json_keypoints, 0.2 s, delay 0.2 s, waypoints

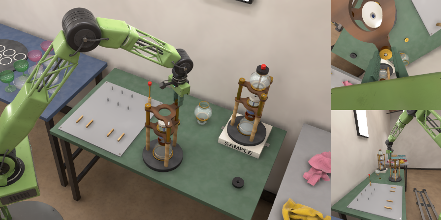R 881 -22 318, 0 0 -100, -18 98 0, 29. Base. Camera 293 -1223 1556, 29 66 -69, 93 -37 4
{"arm": {"points": [880.1, -21.9, 438.3, 885.0, -46.2, 318.3, 876.0, 2.0, 318.2]}, "base": [0.0, 0.0, 0.000]}

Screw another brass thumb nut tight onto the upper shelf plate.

{"arm": {"points": [880.0, -21.9, 439.2, 885.8, -50.7, 319.3, 875.0, 6.4, 319.2]}, "base": [-0.1, 0.0, 0.000]}
